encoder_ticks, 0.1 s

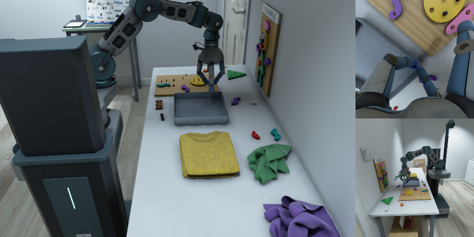R joints 12 59 40 75 0 65 25, 378 -479 90, 0 0 -100, -10 -100 0, 17, tips 0 -16 158, 110 0 149, 0 20 159, -110 0 149. Torso joints 509. Base. Camera -801 -298 644, 84 -2 -54, -4 -100 -3
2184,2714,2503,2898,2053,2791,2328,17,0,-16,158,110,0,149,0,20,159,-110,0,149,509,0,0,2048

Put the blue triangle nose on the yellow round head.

2180,2631,2538,2839,2053,2816,2392,2,0,-10,155,106,0,151,0,10,154,-106,0,152,509,0,0,2048
